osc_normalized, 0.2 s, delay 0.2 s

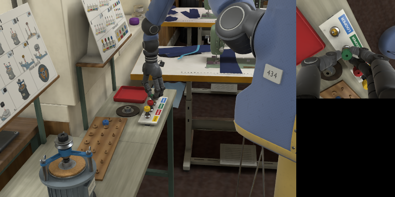R -58 -863 79, 0 0 -100, -5 100 0, 17, tips 0 -21 176, 15 20 177, -15 19 178. Base. Camera 1063 538 936, -55 -71 -44, -78 63 -4

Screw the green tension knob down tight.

[-0.005, 0.003, 0.000, 0.000, -0.003, -0.616, 0.97, 0.000, 0.000, 0.000, 0.000, 0.000, 0.000, 0.000, 0.000, 0.000, 0.000, 0.000, 0.000]
